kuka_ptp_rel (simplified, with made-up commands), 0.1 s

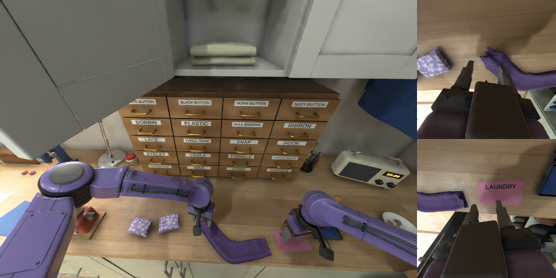R joints 69 96 93 138 -72 -88 60, 325 -320 854, -1 7 -100, 15 -99 -7, 41. L joints 97 20 67 108 -67 -81 91, 400 14 836, 0 0 -100, -32 -95 0, 57. Torso joints 729. Base. Head -2 37. Camera 137 -3 1459, 80 -3 -60, -4 -100 0

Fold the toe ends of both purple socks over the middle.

R: PTP_REL {A1 0.14, A2 0.06, A3 0.16, A4 0.03, A5 0.35, A6 -0.26, A7 0.04}
L: PTP_REL {A1 -0.79, A2 0.73, A3 0.81, A4 -0.27, A5 0.35, A6 -0.01, A7 -5.47}
SET_torso({t1 -1.5})
